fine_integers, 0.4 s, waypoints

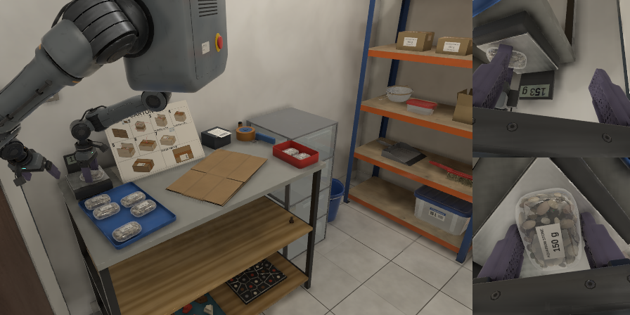R 552 -186 59, 0 0 -100, -28 96 0, 65. L 587 10 163, 18 -55 -82, 95 31 0, 94. Base. Camera -379 809 714, 25 -86 -44, -96 -26 -3
55187,-18566,5866,-4445,31085,11,6512,58677,985,16261,15313,21072,-4842,9400,0,0,0

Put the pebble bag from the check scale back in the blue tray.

55047,-18488,6217,-4513,31075,12,4080,58676,982,16264,15313,21072,-4843,9400,4,-3,1
